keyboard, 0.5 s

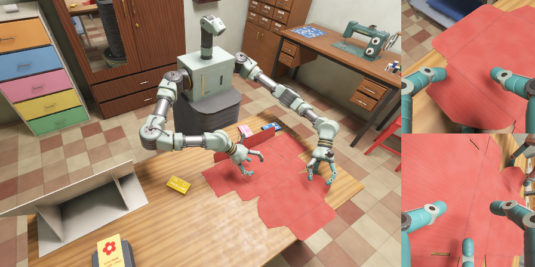R 255 817 604, 75 67 -1, 32 -38 -87, 66, tips 0 -41 147, 35 21 147, -36 20 146. L 536 832 528, -25 62 -74, -92 -39 -2, 66, tips 0 42 147, 35 -20 146, -35 -21 146. Base. Camera 876, 0 71 70, 100 -1 0

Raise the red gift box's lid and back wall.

R> a13 f35 w9 q2 L> a2 s2 z3
